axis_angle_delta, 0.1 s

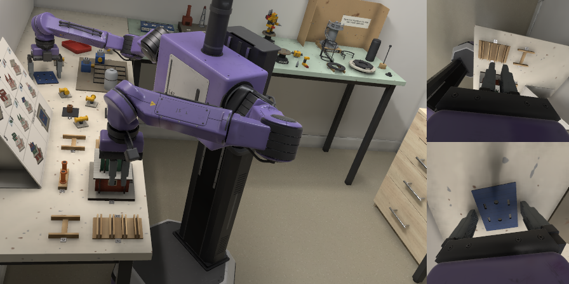R 298 -654 12, 0 0 -100, -98 18 0, 94. L 480 225 183, 0 0 -100, 89 -46 0, 15. Base. Camera 949 954 863, -61 -59 -53, -76 62 19

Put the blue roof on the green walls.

right position: 0.0 0.0 0.0; gripper: 5.4
left position: 0.0 0.0 0.0
base: 0.0 0.0 0.0
